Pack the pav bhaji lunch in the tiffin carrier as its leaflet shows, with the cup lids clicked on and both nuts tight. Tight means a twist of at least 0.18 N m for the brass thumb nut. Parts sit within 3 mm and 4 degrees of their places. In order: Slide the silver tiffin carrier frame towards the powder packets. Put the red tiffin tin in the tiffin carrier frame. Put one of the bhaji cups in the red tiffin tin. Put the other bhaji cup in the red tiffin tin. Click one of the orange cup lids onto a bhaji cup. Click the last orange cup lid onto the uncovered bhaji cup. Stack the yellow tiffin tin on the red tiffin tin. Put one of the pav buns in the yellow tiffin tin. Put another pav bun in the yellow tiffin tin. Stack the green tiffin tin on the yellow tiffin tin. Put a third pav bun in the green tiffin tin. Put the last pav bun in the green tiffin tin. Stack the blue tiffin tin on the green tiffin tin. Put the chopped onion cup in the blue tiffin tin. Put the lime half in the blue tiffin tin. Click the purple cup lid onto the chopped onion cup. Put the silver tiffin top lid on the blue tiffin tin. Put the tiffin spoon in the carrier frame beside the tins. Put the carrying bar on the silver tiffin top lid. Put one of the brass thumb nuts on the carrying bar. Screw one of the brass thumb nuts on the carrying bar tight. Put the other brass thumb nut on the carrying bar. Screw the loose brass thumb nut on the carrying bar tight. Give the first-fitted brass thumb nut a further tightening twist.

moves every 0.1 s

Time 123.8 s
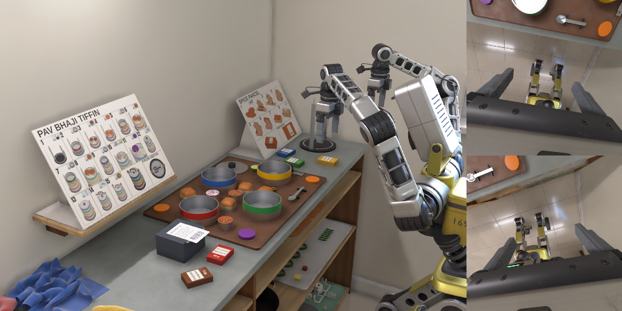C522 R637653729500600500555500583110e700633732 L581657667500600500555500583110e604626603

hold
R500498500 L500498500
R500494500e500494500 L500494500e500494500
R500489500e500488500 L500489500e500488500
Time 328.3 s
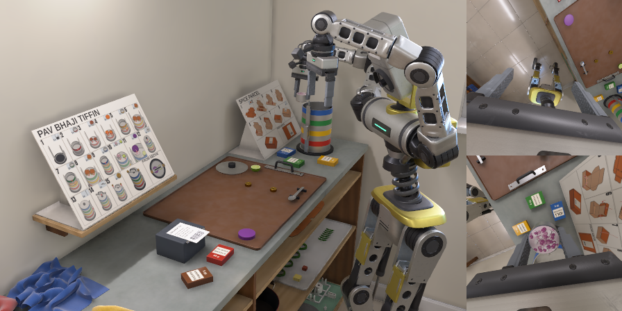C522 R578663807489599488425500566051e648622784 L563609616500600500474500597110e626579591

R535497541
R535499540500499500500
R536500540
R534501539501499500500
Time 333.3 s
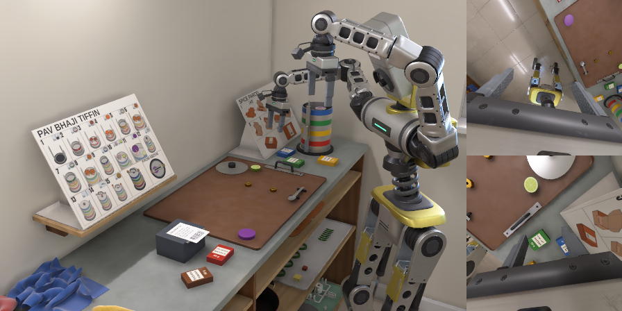C522 R546692784490599493445500584063e623629791 L563609616500600500474500597110e626579591

R469532473500505501500
R470532472500505500500
R470532472501505500500
R471531474501505500500
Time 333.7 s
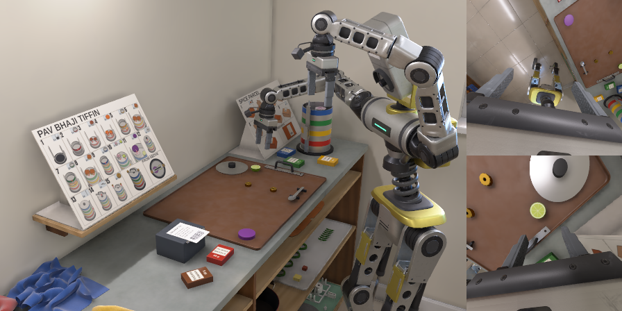C522 R530709770490599495452500588063e607640791 L563609616500600500474500597110e626579591

R477525479500504500500
R484516485500503500500
R492508493
hold
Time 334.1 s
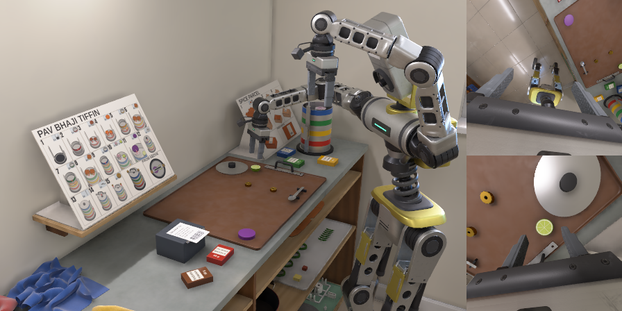C522 R524715764490599495456500590063e598648788 L563609616500600500474500597110e626579591

hold
hold
hold
R500511499
R500523499
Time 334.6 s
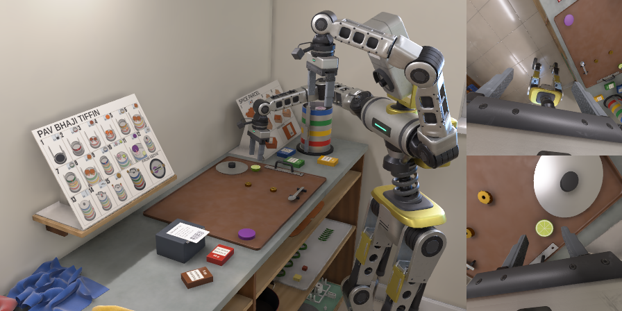C522 R525718764490599495456500590063e598649788 L563609616500600500474500597110e626579591

R501528500
R501527500500500501500
R500521500
R500514500
